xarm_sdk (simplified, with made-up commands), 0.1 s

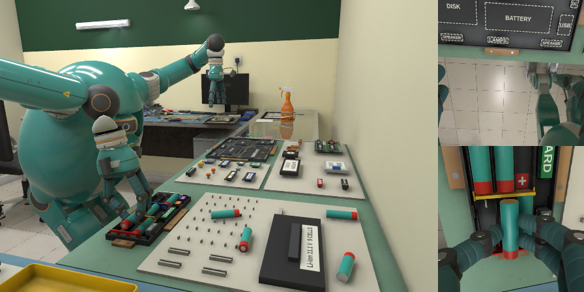R 403 -405 41, 20 0 -98, 98 3 20, 12, tips 0 -16 145, 12 14 146, -12 13 146. L 367 313 203, 0 0 -100, 0 -100 0, 126, tips 0 75 145, 12 -74 147, -12 -74 147. Base. Camera 750 -912 327, -28 93 -24, 96 29 -2
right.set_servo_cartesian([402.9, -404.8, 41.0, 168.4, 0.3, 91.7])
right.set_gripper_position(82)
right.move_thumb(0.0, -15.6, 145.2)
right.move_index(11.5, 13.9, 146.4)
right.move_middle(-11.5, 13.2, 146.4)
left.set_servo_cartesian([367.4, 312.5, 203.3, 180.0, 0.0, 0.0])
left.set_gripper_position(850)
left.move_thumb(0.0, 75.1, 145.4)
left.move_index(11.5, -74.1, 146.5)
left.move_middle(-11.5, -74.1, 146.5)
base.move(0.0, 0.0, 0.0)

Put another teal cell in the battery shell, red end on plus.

right.set_servo_cartesian([403.1, -403.9, 36.0, 168.5, 0.7, 91.7])
right.set_gripper_position(0)
right.move_thumb(0.0, -2.5, 139.5)
right.move_index(11.5, 3.9, 142.8)
right.move_middle(-11.5, 3.8, 142.6)
left.set_servo_cartesian([367.4, 312.6, 203.3, 180.0, 0.0, 0.0])
